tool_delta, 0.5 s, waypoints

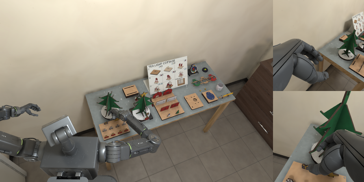R -133 1454 807, -50 85 -13, -27 -1 96, 21, tips 13 17 105, 13 64 106, 5 37 62, -8 34 55, -18 33 50. L -593 1216 694, 64 76 -6, -9 0 -100, 27, tips 13 -20 105, 18 -59 106, 4 -59 105, -10 -59 102, -23 -61 92. Base. Camera 2436, 4 80 59, 100 -5 0

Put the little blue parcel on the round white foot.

R459533590507501490490t500505499i500491499m500500501r500499500l501500500 L499499500500500500501t500500500i500499499m500500500r500501500l500500500 B500500500
